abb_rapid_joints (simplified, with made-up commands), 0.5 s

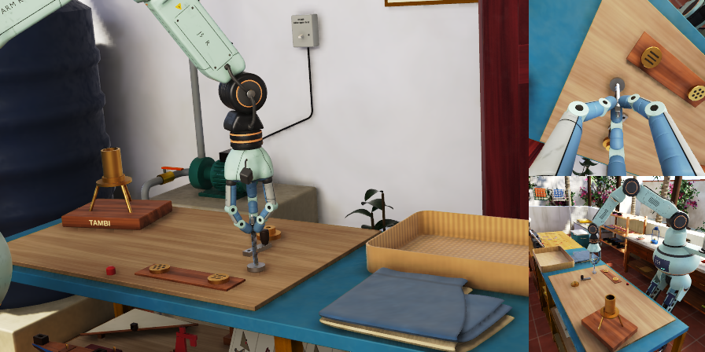R joints 30 49 90 6 34 -129, 451 -282 784, -1 0 -100, -6 100 0, 3, tips 0 -9 146, 9 6 146, -8 4 146. Torso joints 274. Base. Camera -817 -1232 1244, 79 57 -23, 57 -82 -8
MoveAbsJ [30.1,48.6,90.5,6.5,34.4,-128.7], v10, fine, tool0;
g_MoveTo 3.4;
Set_thumb [0.0,-9.1,145.9];
Set_index [9.4,5.6,145.9];
Set_middle [-8.1,4.3,145.7];
Set_torso [274.3];
Set_base [0.0,0.0,0.0];

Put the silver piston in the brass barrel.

MoveAbsJ [28.4,42.6,93.0,5.6,37.6,-132.0], v100, fine, tool0;
g_MoveTo 3.2;
Set_thumb [0.0,5.6,137.5];
Set_index [-9.9,-5.2,132.6];
Set_middle [10.8,-6.1,132.5];
Set_base [-0.1,-0.1,0.0];
